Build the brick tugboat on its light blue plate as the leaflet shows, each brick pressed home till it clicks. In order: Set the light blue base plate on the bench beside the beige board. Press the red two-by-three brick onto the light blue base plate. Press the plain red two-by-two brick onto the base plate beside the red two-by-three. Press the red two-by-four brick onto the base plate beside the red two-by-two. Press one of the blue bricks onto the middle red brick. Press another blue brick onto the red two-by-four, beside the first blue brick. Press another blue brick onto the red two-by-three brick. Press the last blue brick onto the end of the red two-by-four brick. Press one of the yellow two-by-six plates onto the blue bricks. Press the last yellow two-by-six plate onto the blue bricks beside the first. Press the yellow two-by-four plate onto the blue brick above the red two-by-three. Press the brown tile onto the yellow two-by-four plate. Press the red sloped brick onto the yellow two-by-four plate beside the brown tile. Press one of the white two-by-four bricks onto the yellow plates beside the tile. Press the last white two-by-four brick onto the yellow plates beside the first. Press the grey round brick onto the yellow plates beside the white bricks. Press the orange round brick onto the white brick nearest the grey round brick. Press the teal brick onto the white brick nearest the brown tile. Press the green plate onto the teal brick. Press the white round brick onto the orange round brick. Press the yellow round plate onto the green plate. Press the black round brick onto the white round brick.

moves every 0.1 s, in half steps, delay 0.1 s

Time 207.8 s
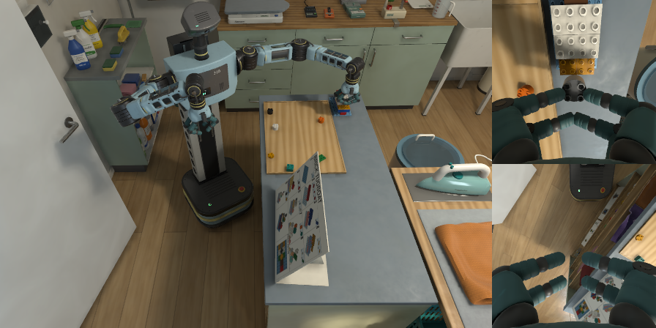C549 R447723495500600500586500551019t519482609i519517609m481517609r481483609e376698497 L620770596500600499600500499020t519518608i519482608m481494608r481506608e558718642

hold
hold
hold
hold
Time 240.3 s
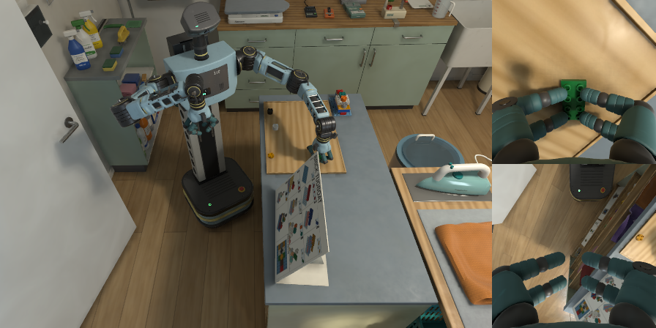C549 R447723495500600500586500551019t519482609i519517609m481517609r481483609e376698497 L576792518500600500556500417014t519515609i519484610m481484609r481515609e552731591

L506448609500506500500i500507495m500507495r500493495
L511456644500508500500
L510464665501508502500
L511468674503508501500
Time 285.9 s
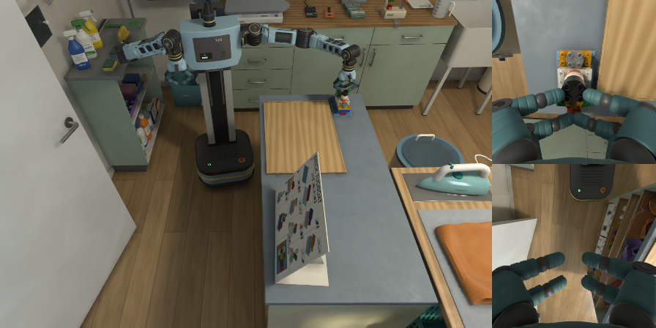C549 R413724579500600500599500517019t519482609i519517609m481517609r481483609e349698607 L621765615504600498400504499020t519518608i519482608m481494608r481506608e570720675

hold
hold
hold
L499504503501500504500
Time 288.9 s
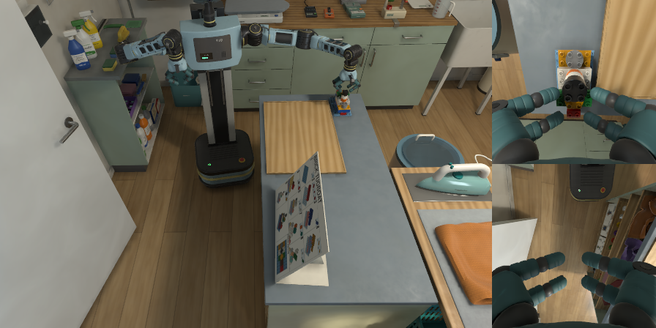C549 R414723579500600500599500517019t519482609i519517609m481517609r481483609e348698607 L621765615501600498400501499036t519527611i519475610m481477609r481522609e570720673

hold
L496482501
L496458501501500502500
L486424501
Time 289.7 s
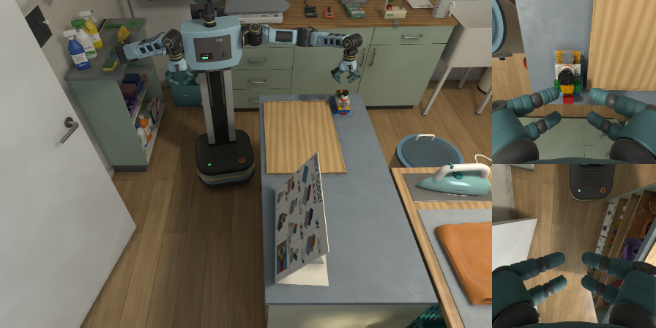C549 R414723579500600500599500517019t519482609i519517609m481517609r481483609e348698607 L614747615501600498400500499034t519525609i519475610m481475609r481525609e570717674

L420448505
L448470505
L471484503
hold
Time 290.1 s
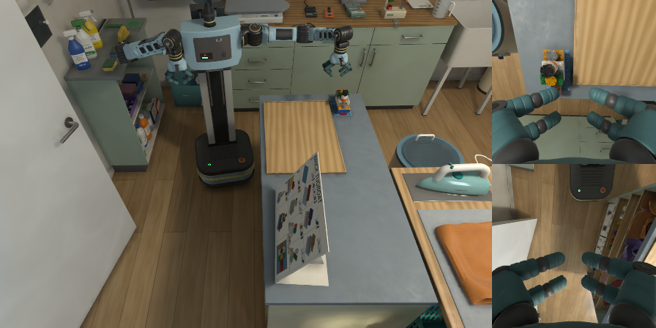C549 R414723579500600500599500517019t519482609i519517609m481517609r481483609e348698607 L604740615501600498400501499034t519525609i519475610m481475609r481525609e570716678

hold
hold
hold
hold
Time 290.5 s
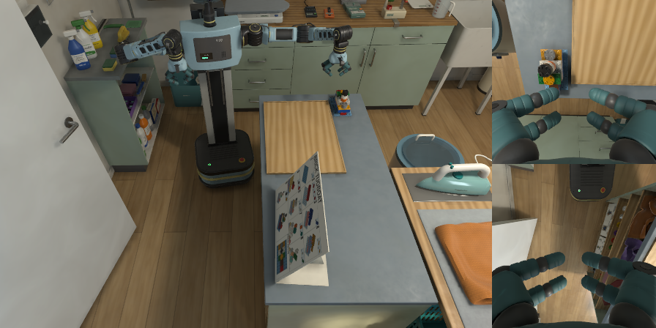C549 R414723579500600500599500517019t519482609i519517609m481517609r481483609e348698607 L603740615500600498400500499034t519525609i519475610m481475609r481525609e570716678

hold
hold
L496498501
hold
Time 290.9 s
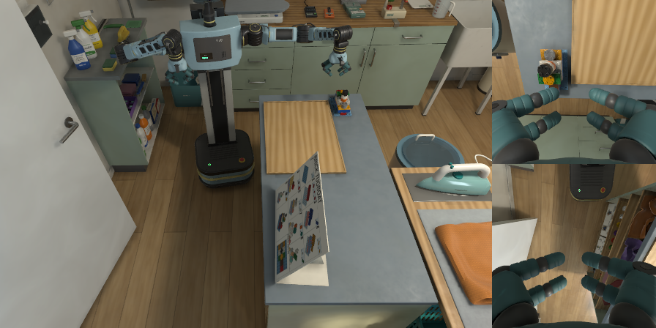C549 R414723579500600500599500517019t519482609i519517609m481517609r481483609e348698607 L603740615500600498400500499034t519525609i519475610m481475609r481525609e570716678

hold
hold
hold
hold
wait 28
done
